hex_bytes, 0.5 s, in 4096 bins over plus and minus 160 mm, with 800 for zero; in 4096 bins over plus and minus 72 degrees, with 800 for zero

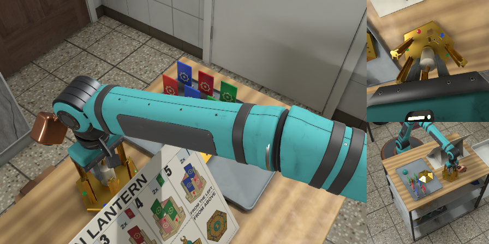R -196 702 449, 0 100 0, -65 0 -76, 35. Base. Camera 1581, -2 77 64, 100 2 0

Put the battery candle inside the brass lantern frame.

7F87FC80F8087FC800FFF800800800
